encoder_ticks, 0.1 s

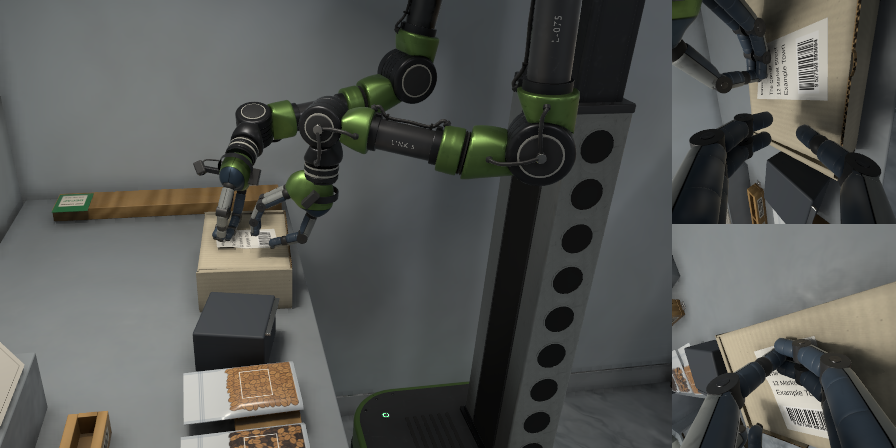R joints -11 4 79 71 -58 86, 545 8 895, 26 43 -86, -22 -84 -49, 0, tips 0 -7 145, 12 -1 145, -12 -2 143. L joints -23 -11 108 -1 -94 12, 466 78 925, 67 -13 -73, -72 15 -68, 24, tips 0 21 146, 12 -20 147, -12 -20 146. Torso joints 765. Base. Camera 536 1115 1463, -17 -88 -45, -98 17 3
1928,2092,2943,2852,1392,3030,0,0,-7,145,12,-1,145,-12,-2,143,1783,1928,3274,2040,973,2181,24,0,21,146,12,-20,147,-12,-20,146,765,0,0,2048

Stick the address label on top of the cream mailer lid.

1925,2085,2949,2845,1405,3036,1,0,2,141,12,-1,144,-12,1,145,1856,1944,3239,2052,986,1962,23,0,21,146,12,-19,147,-12,-21,146,765,0,0,2048
